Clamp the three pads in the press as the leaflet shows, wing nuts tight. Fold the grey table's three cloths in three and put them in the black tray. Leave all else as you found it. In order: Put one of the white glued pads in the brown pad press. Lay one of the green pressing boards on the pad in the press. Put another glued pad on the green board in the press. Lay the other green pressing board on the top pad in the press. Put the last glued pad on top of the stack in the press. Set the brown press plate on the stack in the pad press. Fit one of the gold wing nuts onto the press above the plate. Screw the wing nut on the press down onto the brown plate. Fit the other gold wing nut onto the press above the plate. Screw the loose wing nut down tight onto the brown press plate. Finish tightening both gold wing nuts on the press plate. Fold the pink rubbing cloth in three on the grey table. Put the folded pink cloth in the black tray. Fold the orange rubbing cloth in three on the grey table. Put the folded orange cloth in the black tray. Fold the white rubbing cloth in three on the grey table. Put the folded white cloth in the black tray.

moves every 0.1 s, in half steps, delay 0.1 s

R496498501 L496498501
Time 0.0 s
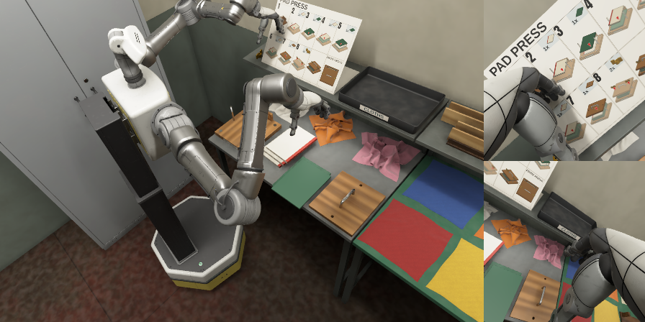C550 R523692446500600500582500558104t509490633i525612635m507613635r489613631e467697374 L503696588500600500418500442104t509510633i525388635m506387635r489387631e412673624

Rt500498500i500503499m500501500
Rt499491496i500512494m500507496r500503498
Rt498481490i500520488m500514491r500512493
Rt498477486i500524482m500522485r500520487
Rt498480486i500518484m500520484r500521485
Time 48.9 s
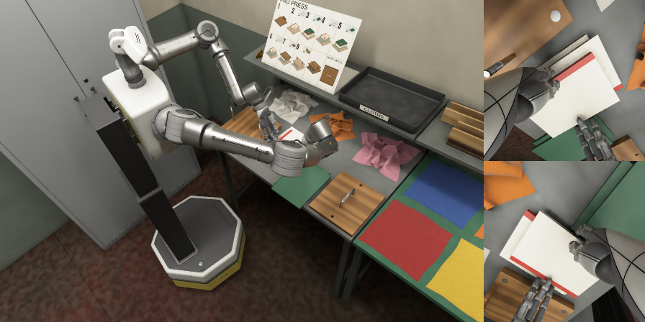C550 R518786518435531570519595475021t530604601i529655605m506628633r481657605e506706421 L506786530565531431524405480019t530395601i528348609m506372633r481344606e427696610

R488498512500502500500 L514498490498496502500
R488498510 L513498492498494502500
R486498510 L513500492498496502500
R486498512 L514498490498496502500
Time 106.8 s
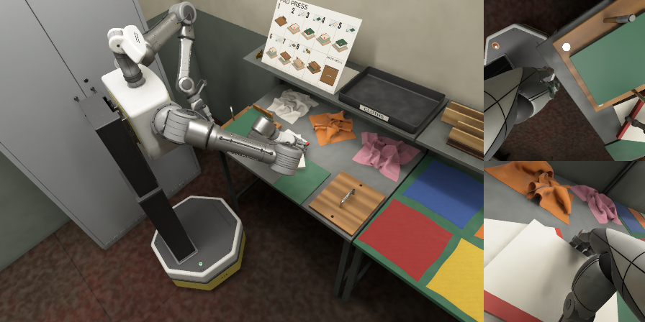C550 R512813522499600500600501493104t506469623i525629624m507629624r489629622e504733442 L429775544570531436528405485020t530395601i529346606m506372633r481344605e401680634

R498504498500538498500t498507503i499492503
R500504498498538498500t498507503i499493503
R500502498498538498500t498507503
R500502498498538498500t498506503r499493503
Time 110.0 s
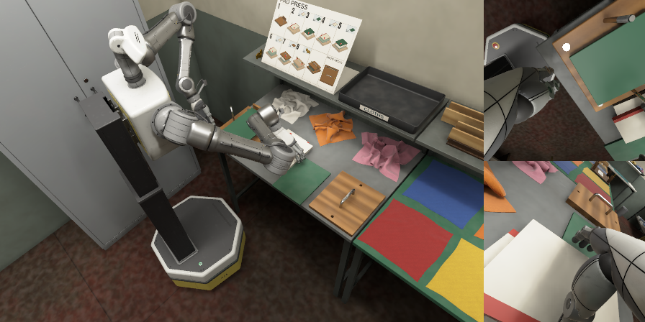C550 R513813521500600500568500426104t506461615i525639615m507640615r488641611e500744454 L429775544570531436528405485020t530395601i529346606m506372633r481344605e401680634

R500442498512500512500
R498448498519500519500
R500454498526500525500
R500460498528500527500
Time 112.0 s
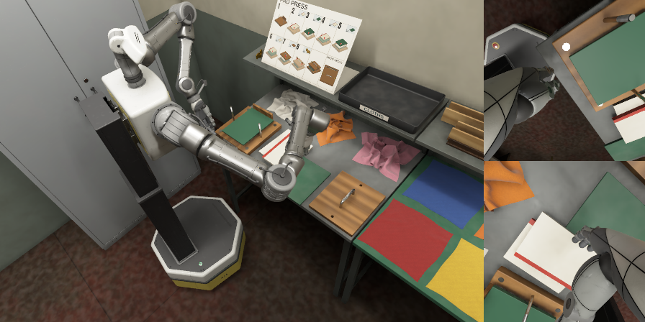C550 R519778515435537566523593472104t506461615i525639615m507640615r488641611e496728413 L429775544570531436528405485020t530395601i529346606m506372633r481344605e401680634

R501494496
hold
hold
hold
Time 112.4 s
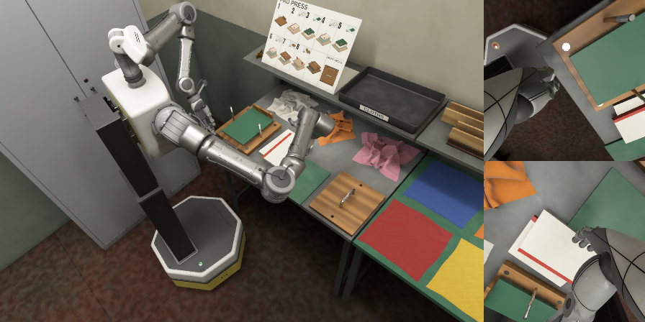C550 R519777514433531568519595476104t506461615i525639615m507640615r488641611e495729412 L429775544570531436528405485020t530395601i529346606m506372633r481344605e401680634

Rt500504503i500501499
Rt503527515i501505497m499505501r500501500
Rt510571522i502511494m499514500r498505500
Rt517609504i503512493m498518499r495511497
Rt521612474i502507495m498519494r494510497
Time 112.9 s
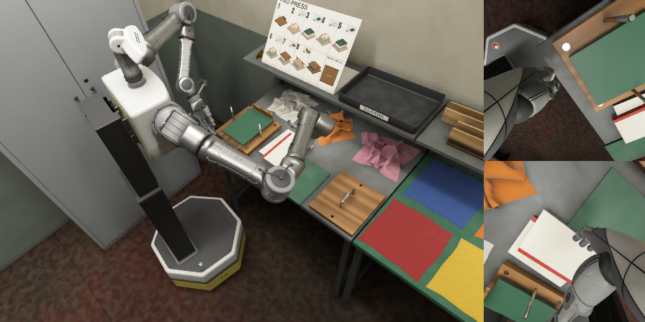C550 R519777514433531568519595476104t511507636i527648610m506651616r487645611e495729412 L429775544570531436528405485020t530395601i529346606m506372633r481344605e401680634

Rt516576465i502505496m499511496r495509495
Rt508535475
Rt503511489m500501499
Rt501504495
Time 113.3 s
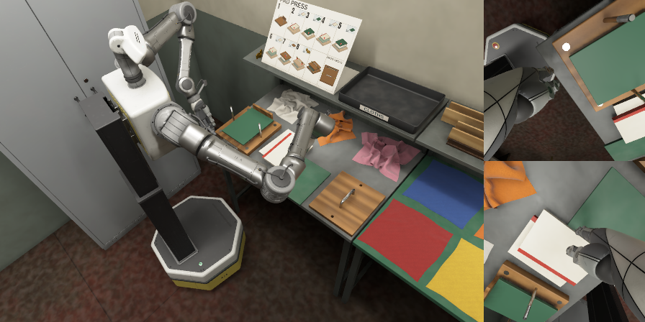C550 R519777514433531568519595476043t530601605i529655605m505666611r481656605e495729412 L429775544570531436528405485020t530395601i529346606m506372633r481344605e401680634

Ri500500499m501493507
Rm502488511
Rm502488511
Ri500502497m501487510
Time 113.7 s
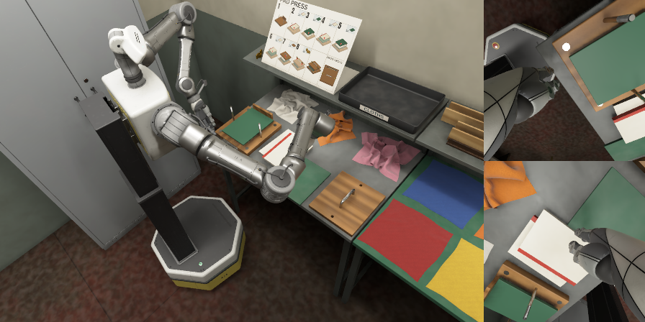C550 R519777514433531568519595475034t530604601i529652608m506657619r481656605e495729412 L429775544570531436528405485020t530395601i529346606m506372633r481344605e401680634

Rm500487509
Rm500488508
Rm500491505
Rm500494503
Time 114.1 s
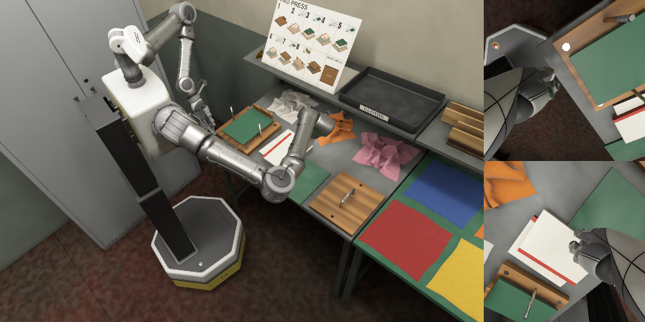C550 R519777514433531568519595475026t530604601i529652609m507641630r481656605e495729412 L429775544570531436528405485020t530395601i529346606m506372633r481344605e401680634

Rm500496501
Rm500496501
Rm500496501
Rm500496501
Rm500496501
R498500502m500496500 L508498491
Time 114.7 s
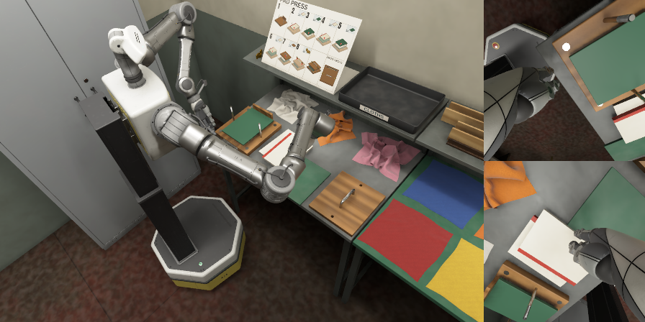C550 R519777514433531568519595475022t530604601i529652609m506633633r481656605e495729412 L429775544570531436528405485020t530395601i529346606m506372633r481344605e401680634

R498506502m500496500 L528496478
R498510500 L552496466
R498512500500502500500 L568496459
R498512500 L577494452500502500500
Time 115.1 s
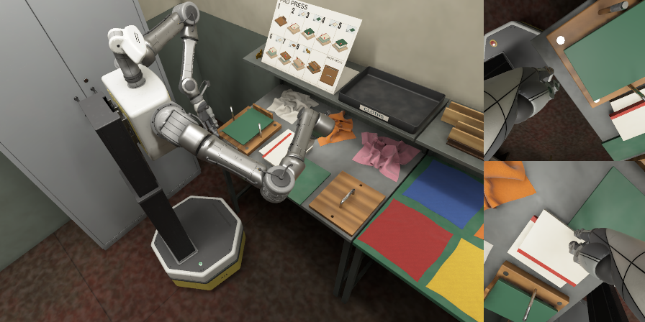C550 R519778514433531568519595475020t530604601i529652609m506628633r481656605e495730413 L437775539570531436528405485020t530395601i529346606m506372633r481344605e411678627

R496512501 L584494449
R496512501 L589496452500500498500
R496512501 L594500459
R496512501 L597504468
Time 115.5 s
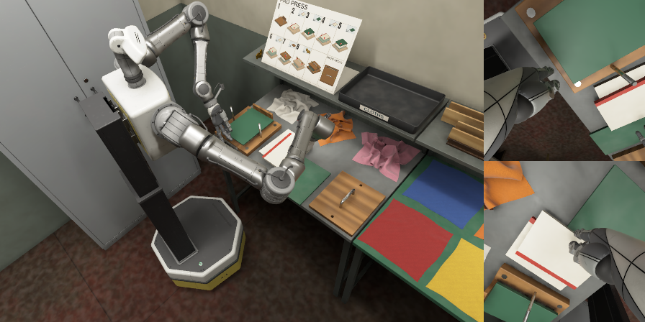C550 R519781514434531568519595475020t530604601i529652609m506628633r481656605e495731413 L456775529570531436528405485020t530395601i529346606m506372633r481344605e422675615

R496512501 L598506474
R496510501 L597506476500502500500
R494510501 L600506474
R496510501 L599508480
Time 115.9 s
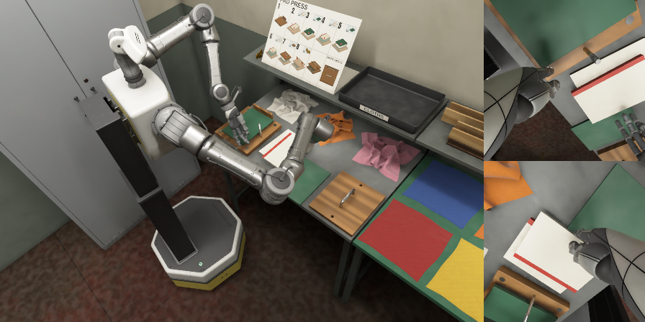C550 R519784515434531568519595475020t530604601i529652609m506628633r481656605e494733413 L477776523569531435528405485020t530395601i529346606m506372633r481344605e429675605

R496510501 L597512490
R496508501 L590516509
R496508501500502500500 L578518529
R495506503 L563522537
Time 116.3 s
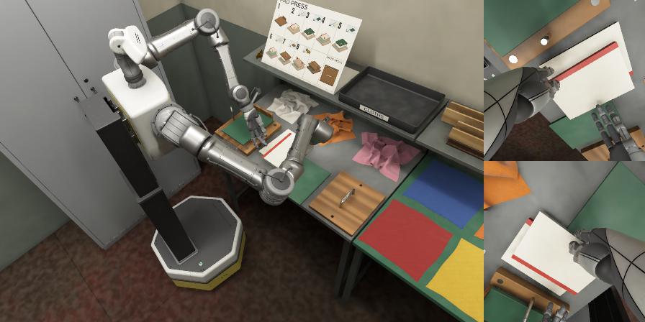C550 R519787515434531568519595475020t530604601i529652609m506628633r481656605e494734414 L497779522569531435528405484020t530395601i529346606m506372633r481344605e433679599

R495506503 L551528535
R496506501 L534534524
R498506500 L518536511
R498504500 L506530503
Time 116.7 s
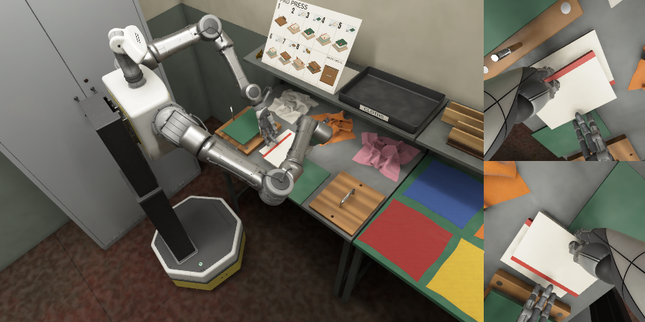C550 R518789515434531569519595475020t530604601i529652609m506628633r481656605e493735414 L507786528569531435528405485020t530395601i529346606m506372633r481344605e434687599

hold
R496498501 L498502502
hold
hold
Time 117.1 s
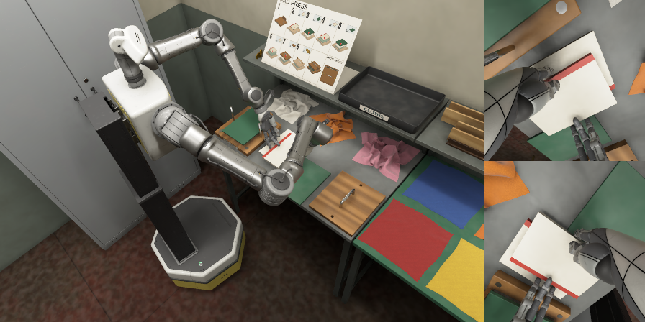C550 R518789515434531569519595475020t530604601i529652609m506628633r481656605e493735414 L508789528569531435528405484020t530395601i529346606m506372633r481344605e434689599

hold
hold
Le497512508
Le491520519
Le490528521
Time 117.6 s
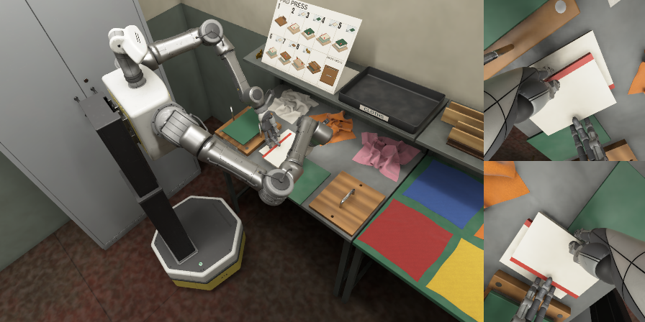C550 R518789515434531569519595475020t530604601i529652609m506628633r481656605e493735414 L508789528569531435528405484020t530395601i529346606m506372633r481344605e434689600

L496498501e489526518
Le484534524
Le479546529
Le477560529
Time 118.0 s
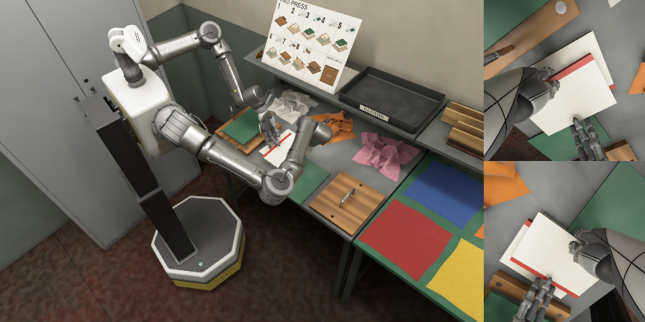C550 R518789515434531569519595475020t530604601i529652609m506628633r481656605e493735414 L508789528569531435528405484020t530395601i529346606m506372633r481344605e430697607

Le471572530
Le463590528
Le462592522
hold
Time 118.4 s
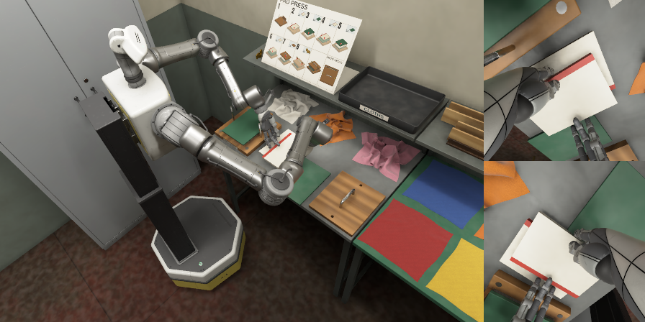C550 R518789515434531569519595475020t530604601i529652609m506628633r481656605e493735414 L508789528569531435528405484020t530395601i529346606m506372633r481344605e423713612

hold
hold
hold
R496498501
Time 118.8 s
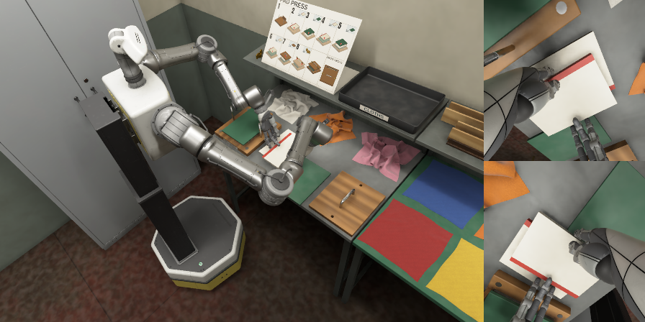C550 R518789515434531569519595475020t530604601i529652609m506628633r481656605e493735414 L508789528569531435528405484020t530395601i529346606m506372633r481344605e422716613

R493498505 L500500498
R488498510 L505500493
R486498512 L508500489e509508485
R486498512 L510498491
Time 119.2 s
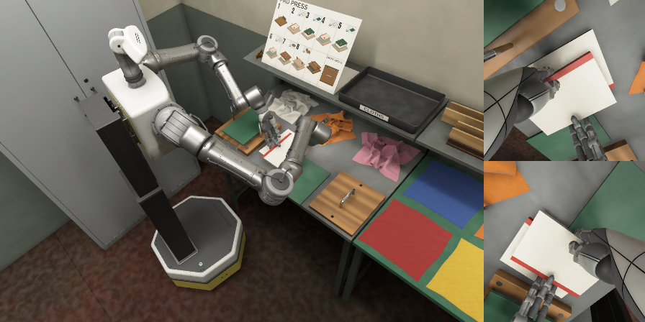C550 R517789517434531569519595475021t530604601i529654607m506628633r481656605e493736415 L509789527569531435528405484020t530395601i529346606m506372633r481343604e423716611

R486498512 L508498491r500501502
R486498514 L510500489r501502503
R484498513r500499501 L510500488i500501501
R484500513 L510500488497498495500r501504505
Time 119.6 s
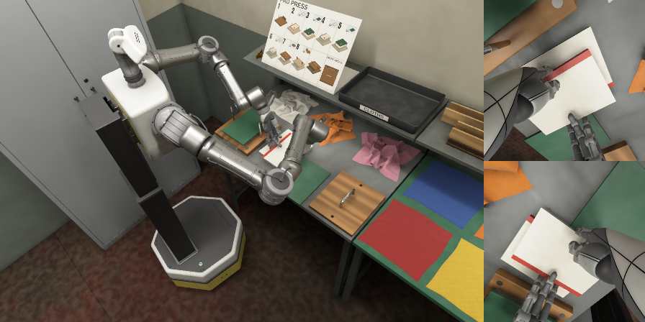C550 R516789518435533568520594474022t530604601i529657602m506628633r481659602e494735415 L510789526569534436530406482022t530395601i529343603m506372633r481340601e425715609

R486500512
hold
L506498491493500493500
hold
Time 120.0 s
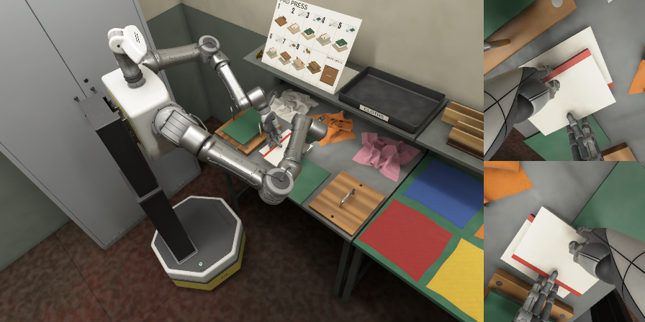C550 R515789518435534568521594473023t530604601i529658601m506628633r481660601e494735415 L511790526569535436531407482022t530395601i529343602m506372633r481339600e426714608

L505498493
Lr500505506
R488494508 L505492493
R488488508 L505486493i501503503
R490480509 L505478493
R488474508 L503472492
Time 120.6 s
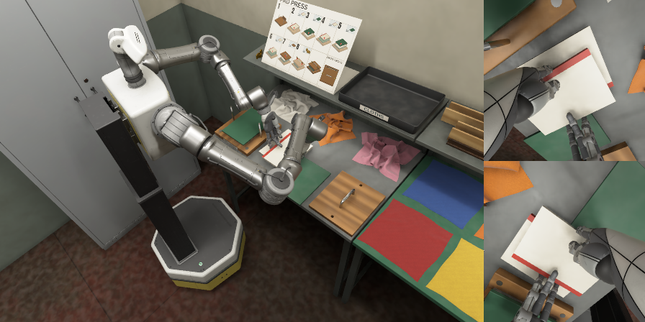C550 R516788518435534568521594473023t530604601i529658601m506628633r481660600e494735415 L511789526569534436530406482022t530395601i529343602m506372633r481339599e426713609

R487470508 L503466492i500503504r500505506
R489468506 L503464492
R489468506 L503464492
R488470508 L503468492
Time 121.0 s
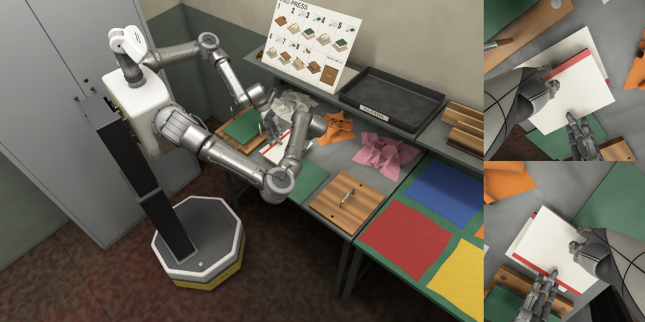C550 R515782518435534568521594473023t530604601i529658601m506628633r481660600e495732414 L511783526569534436530406482022t530395601i529342602m506372633r481339599e426709610

R490472509 L503470492
R491476507 L503472492
hold
Lr500505507
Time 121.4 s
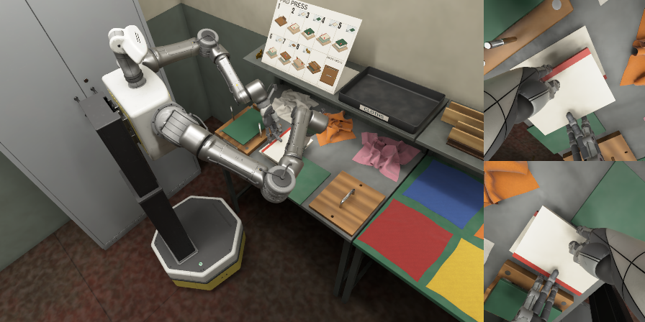C550 R515778518435534568521594473023t530604601i529658601m506628633r481660600e495730414 L511778526569534436530406482022t530395601i529342601m506372633r481338598e426706611

R488496508
hold
R489494506 L503490492i499504505
R487482504 L500476490
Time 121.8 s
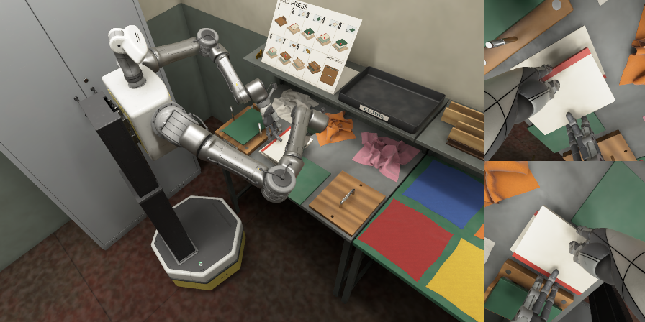C550 R515777518435534568521594473023t530604601i529658601m506628633r481660600e496730414 L511778525569534436530406483022t530395601i529342601m506372633r481338598e426706611

R484464501 L498460488
R482448499 L494446485
R480440499i499496505 L492436485i500504505
R478434498 L490430484
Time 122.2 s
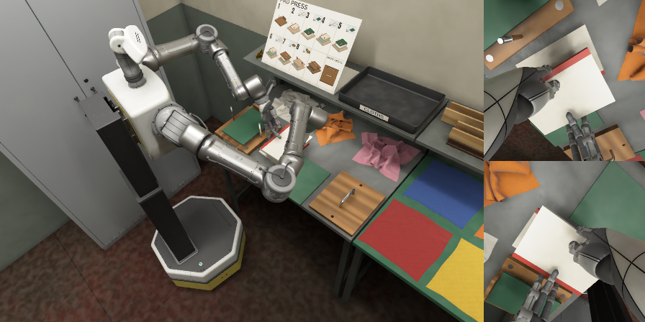C550 R514769517435534568521594473023t530604601i529658601m506628633r481660600e496725411 L509769524569534436530406483022t530395601i529342601m506372633r481338598e426700612

R474432500 L488428488
R462442512 L476438500
R449456528i500496504 L463454514e472494534
R440474545 L452474530
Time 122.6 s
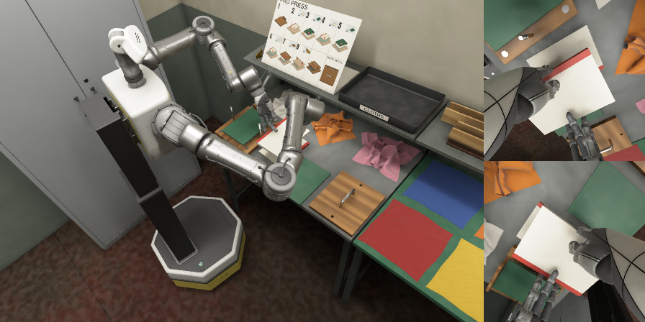C550 R508758518435534568521594473023t530604601i529658601m506628633r481660600e497719409 L504758525569534436530406482022t530395601i529342602m506372633r481338599e423692616

R436488552505498505500 L449488538
R434498554 L449496540
R434498552 L451496538
R434498552 L449496538r500505506
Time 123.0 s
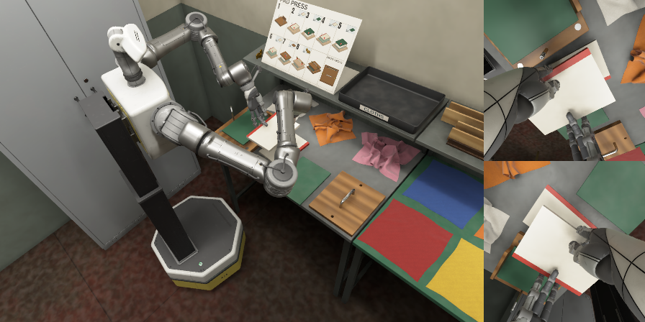C550 R497756527435534568522594473023t530604601i529658601m506628633r481660600e498722414 L493757534569534436530406483022t530395601i529342601m506372633r481338599e413692626

R434498552 L447494538
R434496554 L447494540
R434496554 L449496540i499504505
R434498554 L449496540
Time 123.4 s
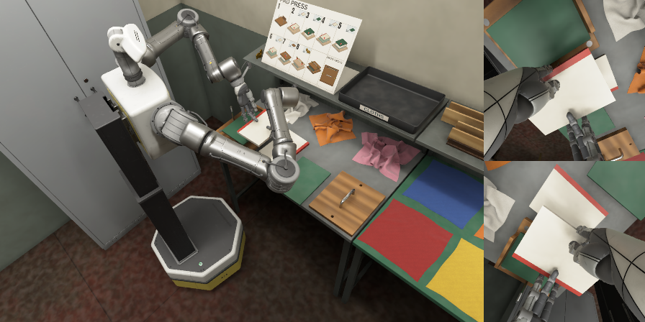C550 R486756537435534568522594473023t530604601i529658601m506628633r481660600e500726422 L482757544569534436530406483022t530395601i529342601m506372633r481339599e401691635

R434498552 L449496540
R434498552 L449496540r500504506
R434498554 L449496538
R434498554 L449496538
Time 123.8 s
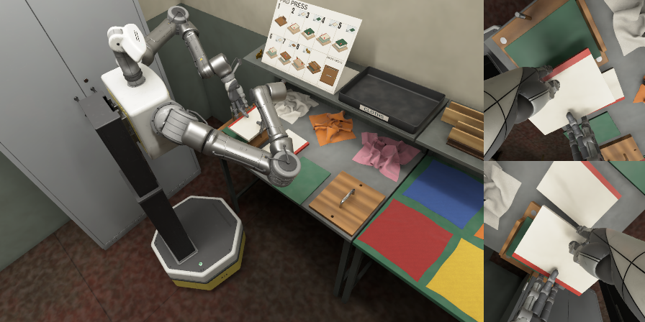C550 R475757546435534568521594473023t530604601i529658601m506628633r481660600e502731432 L470757553569534436530406483022t530395601i529342601m506372633r481338598e388689642

R434498552 L449496538i500504505r500505506e424508530
R434500552 L449500538495498495500
R437508548 L451508536
R451526538 L465526527
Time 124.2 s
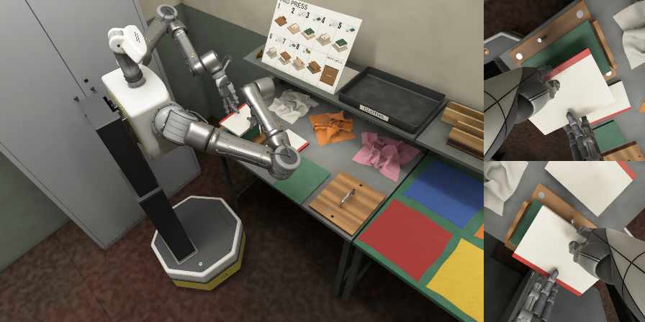C550 R464757556435534568522594473023t530604601i529658601m506628633r481660600e503736443 L459758563570534437530406483022t530395601i529342601m506372633r481338598e373688647

R465548525 L480546513
R480556513 L494554499i499504505
R489554506 L501554494
R491550505 L504548490
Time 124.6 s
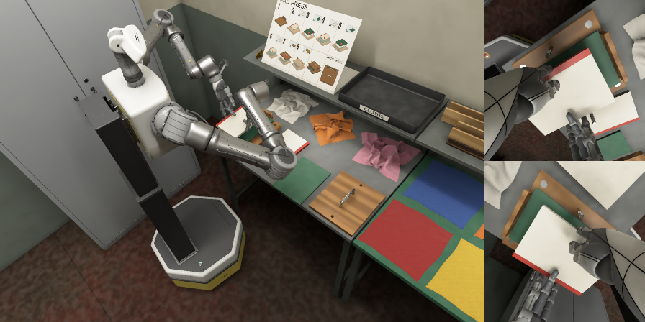C550 R460767558435534568521594473023t530604601i529658601m506628633r481660600e500742445 L456768565569534436530406483022t530395601i529342601m506372633r481338598e370694648

R489544504505500505500 L504540490
R489536504 L504532490
R489526504 L504526490
R489516504 L504514490r500504506
